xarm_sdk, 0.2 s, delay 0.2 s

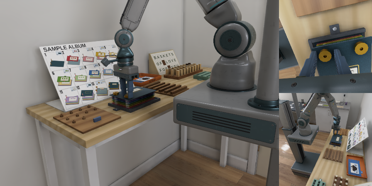R 429 140 67, 1 -1 -100, 98 -21 1, 35. Base. Camera -169 797 338, 60 -74 -29, -78 -62 -4
arm.set_servo_cartesian([429.5, 140.3, 67.1, 179.5, 0.5, 77.8])
arm.set_gripper_position(268)
base.move(0.0, 0.0, 0.0)

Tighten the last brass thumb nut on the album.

arm.set_servo_cartesian([431.0, 140.0, 67.7, 180.2, 0.7, 135.0])
